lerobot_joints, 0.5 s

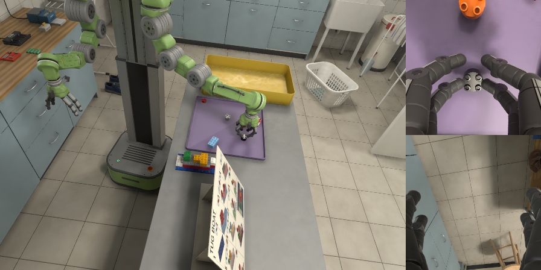R joints -5 -36 92 62 109 161 24, 427 -166 107, 0 0 -100, 0 100 0, 126, tips 18 -74 147, 18 74 147, -18 74 147, -18 -74 147. L joints 69 33 35 29 36 -128 -108, 236 724 39, -19 -3 -98, -13 99 0, 17, tips 18 17 147, 18 -17 147, -18 -20 147, -18 19 147. Torso joints 746. Base. Camera 1300 673 1044, -69 -11 -71, -24 97 8
{"right_j1.pos": -4.9, "right_j2.pos": -36.2, "right_j3.pos": 91.8, "right_j4.pos": 61.7, "right_j5.pos": 108.7, "right_j6.pos": 160.8, "right_j7.pos": 23.6, "right_grip.pos": 100, "right_thumb_x.pos": 18.4, "right_thumb_y.pos": -73.8, "right_thumb_z.pos": 146.7, "right_index_x.pos": 18.4, "right_index_y.pos": 73.6, "right_index_z.pos": 146.7, "right_middle_x.pos": -18.4, "right_middle_y.pos": 73.6, "right_middle_z.pos": 146.7, "right_ring_x.pos": -18.4, "right_ring_y.pos": -73.6, "right_ring_z.pos": 146.7, "left_j1.pos": 69.2, "left_j2.pos": 33.3, "left_j3.pos": 35.4, "left_j4.pos": 28.5, "left_j5.pos": 36.0, "left_j6.pos": -128.1, "left_j7.pos": -107.8, "left_grip.pos": 14, "left_thumb_x.pos": 18.5, "left_thumb_y.pos": 16.5, "left_thumb_z.pos": 146.8, "left_index_x.pos": 18.4, "left_index_y.pos": -16.9, "left_index_z.pos": 146.6, "left_middle_x.pos": -18.4, "left_middle_y.pos": -19.7, "left_middle_z.pos": 147.3, "left_ring_x.pos": -18.4, "left_ring_y.pos": 19.2, "left_ring_z.pos": 147.2, "t1.pos": 746.1, "forward.pos": 0.0, "left.pos": 0.0, "turn_left.pos": 0.0}

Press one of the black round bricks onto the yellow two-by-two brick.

{"right_j1.pos": -5.0, "right_j2.pos": -36.2, "right_j3.pos": 91.8, "right_j4.pos": 61.6, "right_j5.pos": 108.7, "right_j6.pos": 160.8, "right_j7.pos": 23.6, "right_grip.pos": 100, "right_thumb_x.pos": 18.4, "right_thumb_y.pos": -73.8, "right_thumb_z.pos": 146.7, "right_index_x.pos": 18.4, "right_index_y.pos": 73.6, "right_index_z.pos": 146.7, "right_middle_x.pos": -18.4, "right_middle_y.pos": 73.6, "right_middle_z.pos": 146.7, "right_ring_x.pos": -18.4, "right_ring_y.pos": -73.6, "right_ring_z.pos": 146.7, "left_j1.pos": 69.1, "left_j2.pos": 33.2, "left_j3.pos": 35.3, "left_j4.pos": 28.6, "left_j5.pos": 35.9, "left_j6.pos": -128.0, "left_j7.pos": -107.8, "left_grip.pos": 0, "left_thumb_x.pos": 18.4, "left_thumb_y.pos": 8.8, "left_thumb_z.pos": 144.2, "left_index_x.pos": 18.4, "left_index_y.pos": -6.8, "left_index_z.pos": 142.9, "left_middle_x.pos": -18.4, "left_middle_y.pos": -6.9, "left_middle_z.pos": 142.8, "left_ring_x.pos": -18.4, "left_ring_y.pos": 7.6, "left_ring_z.pos": 142.8, "t1.pos": 745.9, "forward.pos": 0.2, "left.pos": 0.1, "turn_left.pos": 0.0}
